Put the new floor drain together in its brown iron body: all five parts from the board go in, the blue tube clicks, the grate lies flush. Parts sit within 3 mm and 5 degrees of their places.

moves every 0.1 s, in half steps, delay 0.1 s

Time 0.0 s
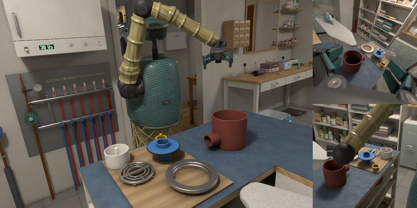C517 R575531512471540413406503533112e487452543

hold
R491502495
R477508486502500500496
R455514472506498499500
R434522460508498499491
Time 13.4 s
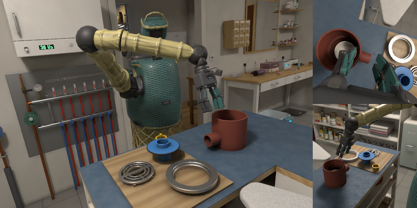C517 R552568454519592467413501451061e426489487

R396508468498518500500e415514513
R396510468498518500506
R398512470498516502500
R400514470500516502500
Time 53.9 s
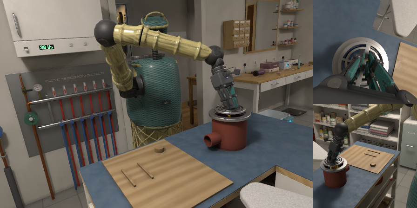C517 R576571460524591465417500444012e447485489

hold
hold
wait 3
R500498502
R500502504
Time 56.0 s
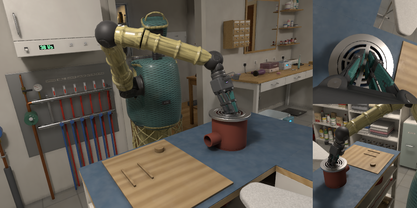C517 R576575461525590465417501444015e448486488

hold
hold
hold
R502484500
R500468502500500500505
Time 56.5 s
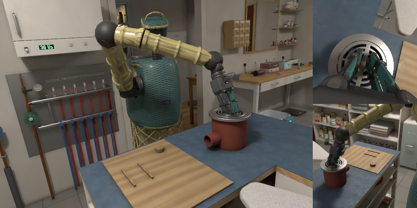C517 R576575461524590465417501444023e448486488

R497446506
R493432511500500500520
R486424521
R477424532500500502518
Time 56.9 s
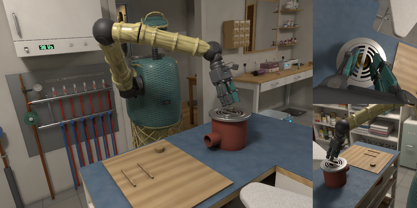C517 R575563462525590465417501444045e445483491

R474428539
R474442539500500500504
R481460528
R488474517
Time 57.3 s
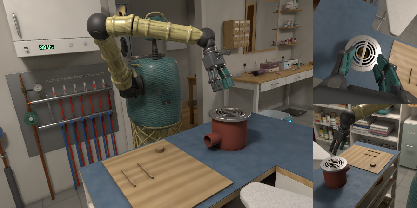C517 R569549470525590465418500443060e438476497

R495488509
hold
hold
hold
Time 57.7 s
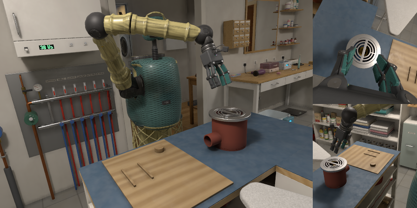C517 R568547472524590465418501443060e435475498

hold
hold
hold
hold
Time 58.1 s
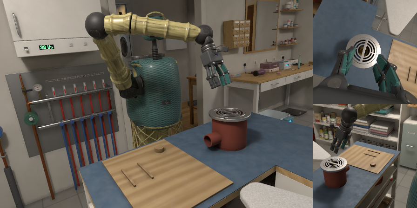C517 R568547472524591465418500443060e435475498

hold
